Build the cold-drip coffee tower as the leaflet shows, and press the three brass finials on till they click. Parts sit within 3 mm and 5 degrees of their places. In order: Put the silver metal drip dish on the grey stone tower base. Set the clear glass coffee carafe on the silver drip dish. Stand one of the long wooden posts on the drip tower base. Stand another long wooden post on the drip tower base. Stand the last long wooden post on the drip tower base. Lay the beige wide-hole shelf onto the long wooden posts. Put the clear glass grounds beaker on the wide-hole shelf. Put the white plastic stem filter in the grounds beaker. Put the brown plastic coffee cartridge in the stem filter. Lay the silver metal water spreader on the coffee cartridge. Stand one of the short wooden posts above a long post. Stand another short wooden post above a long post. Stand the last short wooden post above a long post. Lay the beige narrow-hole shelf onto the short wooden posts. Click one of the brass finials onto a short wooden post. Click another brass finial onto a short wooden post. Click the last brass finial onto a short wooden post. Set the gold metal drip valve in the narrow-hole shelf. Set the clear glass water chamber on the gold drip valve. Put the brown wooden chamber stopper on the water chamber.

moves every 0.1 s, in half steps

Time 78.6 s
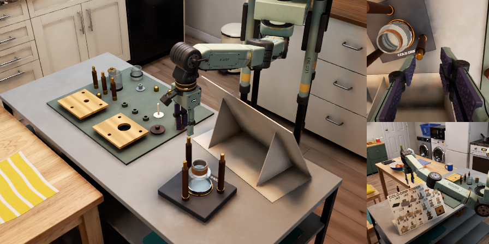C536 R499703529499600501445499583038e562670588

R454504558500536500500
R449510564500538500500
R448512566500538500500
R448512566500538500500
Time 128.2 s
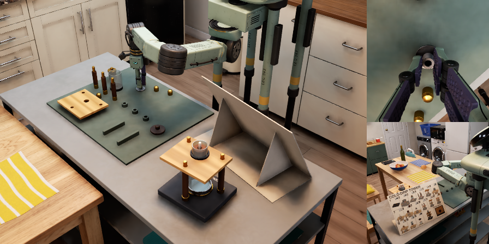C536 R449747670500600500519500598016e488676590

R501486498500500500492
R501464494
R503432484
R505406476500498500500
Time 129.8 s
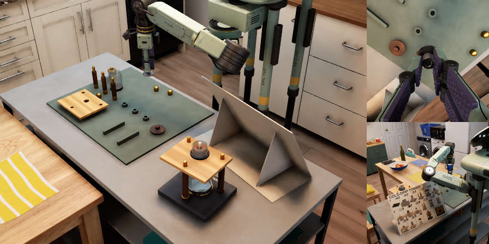C536 R465698616499600501508500600016e539667576

R543490394498494499500e586496506
R544492392498494499500e582492514
R544492392500492500500e577492515
R545492395500492500500e565498514
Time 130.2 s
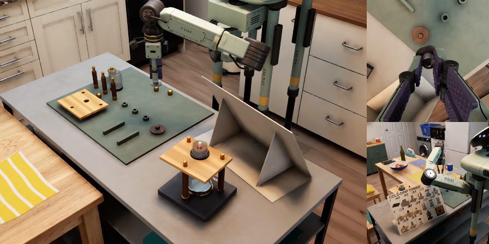C536 R474696594500600501503499600016e556666578

R546492396498494499500e558492517
R546494396498494499500e552486521
R546492396498492499500e539492517
R547492394498492499500
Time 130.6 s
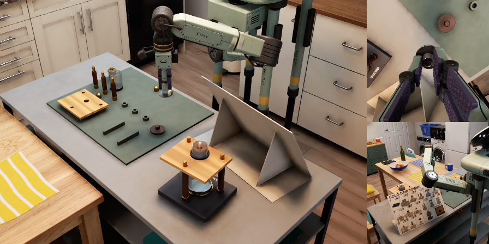C536 R483695572500600501498499600016e567665581

R549496395498494499500
R548496397498494499500e522486515
R548496397498494499500e517482515
R547494394498492499500e505488507
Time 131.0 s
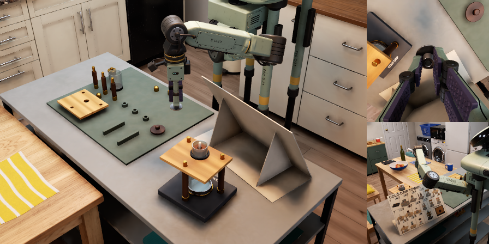C536 R493694551500600501494499600016e571664583

R546496393497492501500
R546498393498494499500
R545498395498494499500
R544496397498494499500
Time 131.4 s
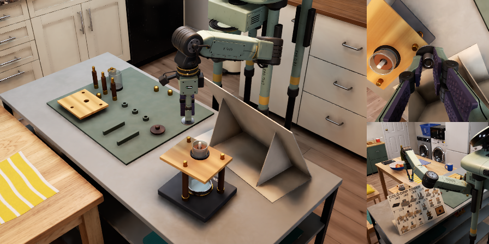C536 R503693529500600501489499599016e569665582

R541498398498494499500
R538500405498494499500
R528502425496494498500
R518504449
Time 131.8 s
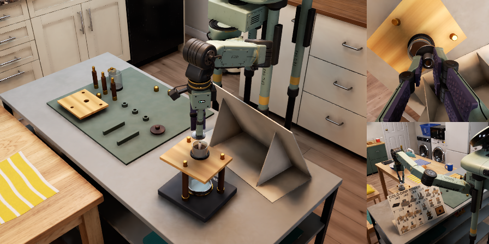C536 R510693511500600501485499599016e560665579

R508502475
hold
hold
R497500501
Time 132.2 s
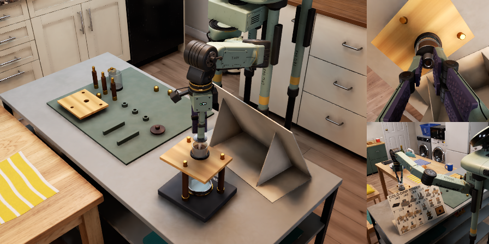C536 R511693509501600500485500599016e558665579

hold
R498508499
R498516499
R500520500
R500520500
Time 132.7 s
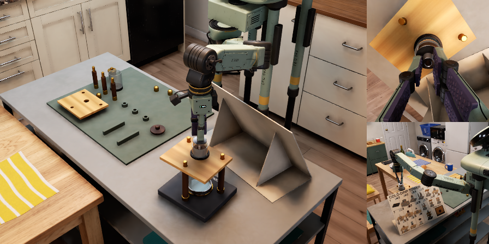C536 R511696509501600500485500599016e559667578

R500522500
R500526500
R500526500
R500520500
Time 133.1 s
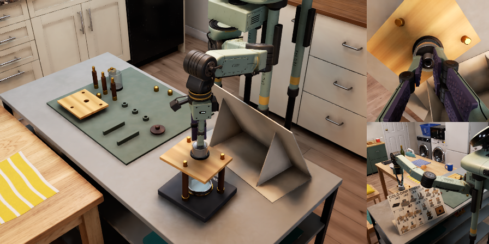C536 R510701509501600500485500599016e561669578

R500510500
hold
hold
R500502500500500500514
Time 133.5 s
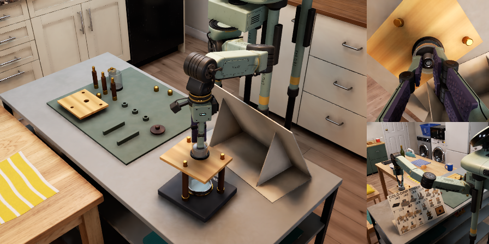C536 R510702509501600500485500599016e562670578

hold
hold
hold
hold
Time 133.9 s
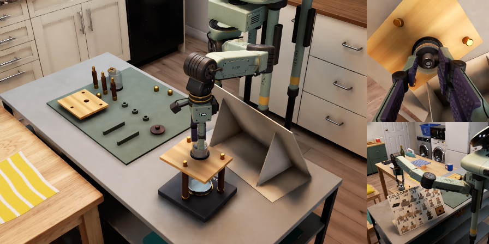C536 R510702509501600500485500599030e562670578

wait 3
R499482502
R494466508500502500508
R482460527500508500500
R470468548498512499500
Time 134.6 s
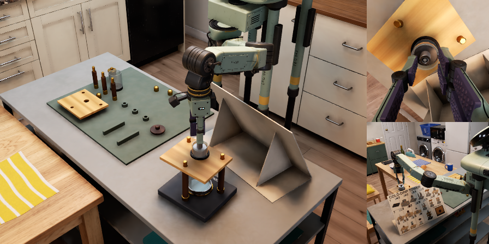C536 R509697512501600500487500599033e561667578

R454482571496518498500
R443492590496522498500
R436498598499524497500
R436498600499526497500
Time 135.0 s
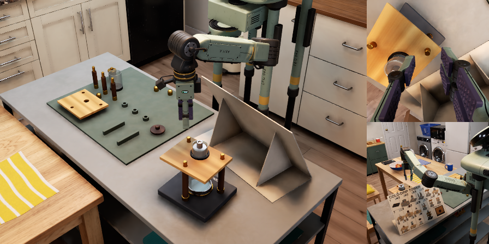C536 R498694528502600497501503600038e565665581

R435498602499526497500
R435500602499526497500
R436500600499524497500
R433500601499526497500
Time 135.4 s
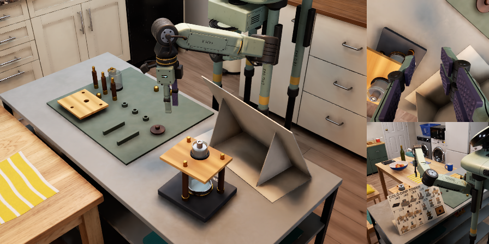C536 R485694549504600494520505598038e564663581

R436498600499526497500
R436498600499526497500
R436498600499524497500
R435498602499526497500
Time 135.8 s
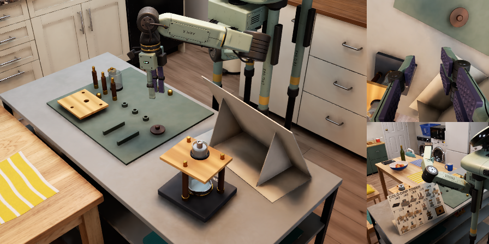C536 R472694570505600491537506593038e556659581

R436498600500524496500
R433498601500526496500
R435500597500524496500
R436500600499526497500
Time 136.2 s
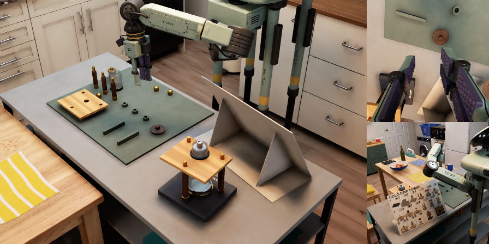C536 R459694591507599489554506584038e541655581

R436502598497524496500
R436506598498524495500
R436516598500524496500
R439526597500526496500
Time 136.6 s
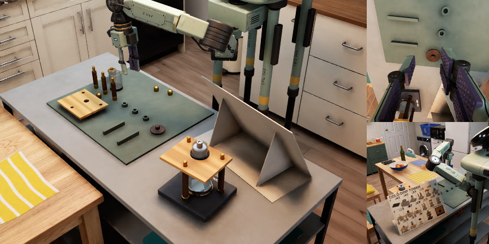C536 R446695611508599486567505574038e523652585

R440532595500524496500e395530513
R438538594500524496500e391540518
R440550591500522496500e398534526
R444560586497522496500
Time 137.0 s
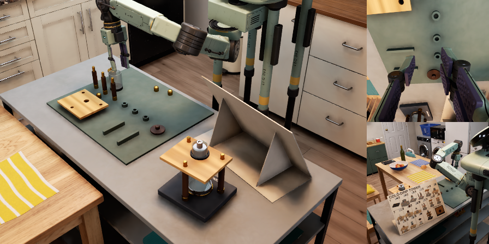C536 R434703631510598484579502561038e502658590

R448562584499520497500
R452558575500518496500
R462548559501516498500
R474532540500512500500
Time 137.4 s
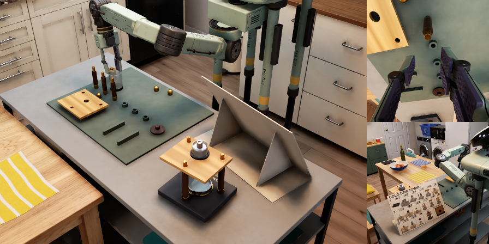C536 R424715646511598482586500550038e486662598

R487516518
hold
R500500500
hold
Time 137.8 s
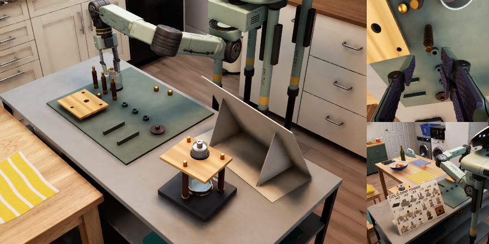C536 R423717648510598481588500548038e484663599

hold
hold
R500514500
R500530500
R500550500
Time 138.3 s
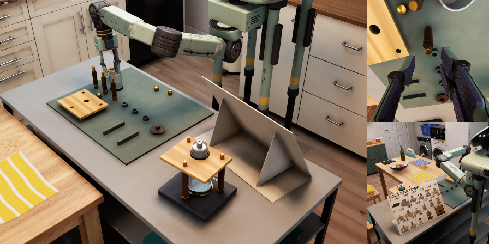C536 R423720649510598482588500548038e483664599

R501560498
R500566500
R500564500
R500548500
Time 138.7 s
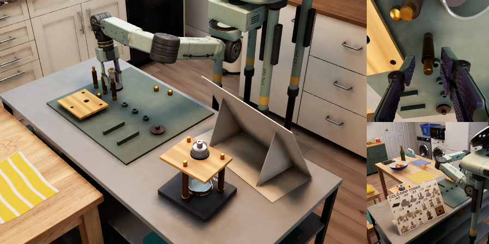C536 R423732649510598482588500548038e482670597

R500530500500500500492
R500514500
R500508500500500500474
hold
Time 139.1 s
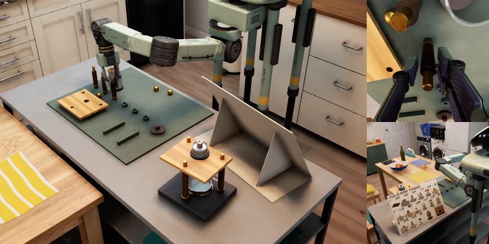C536 R423737649510598481588500548024e481672597

R500502500
hold
hold
R500484500500500500490
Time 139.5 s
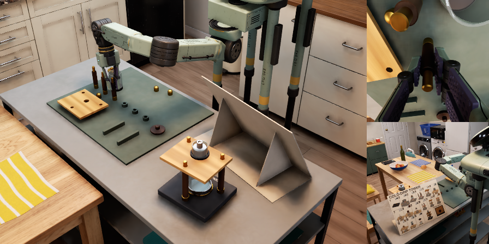C536 R423737649510598481588500548019e481672597

R501462498
R505436494
R512424484
R530426461
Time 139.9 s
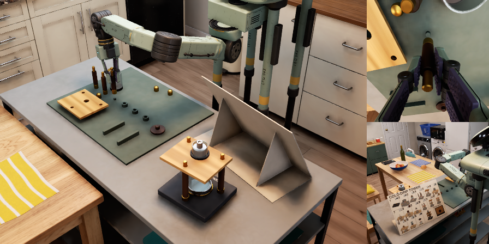C536 R424726647509598481588501548018e484667597

R546436438
R559446424501500498500
R565448418
R570452416
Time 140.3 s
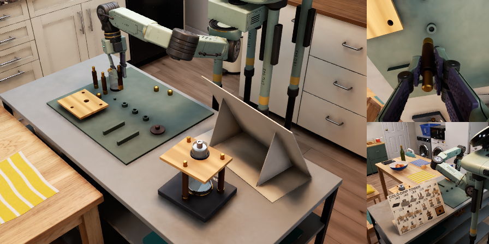C536 R435714633509598482588501548018e500662588

R572458417
R573462415
R573464415
R575470414
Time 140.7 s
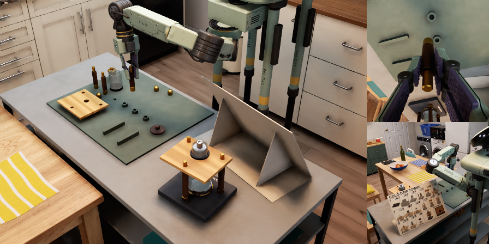C536 R450705615509598482588500548018e520661581

R577478415
R579482412
R579486412e607498499
R579488412e607496508
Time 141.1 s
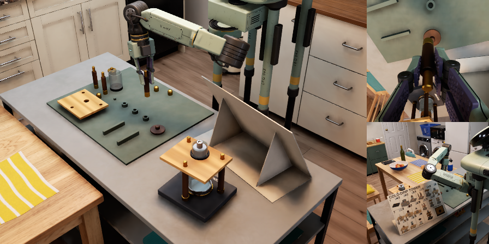C536 R466701597510598482588500548018e542662578

R575488414e598502510
R576488413e595494520
R576488413e589494523
R576486413e577506520
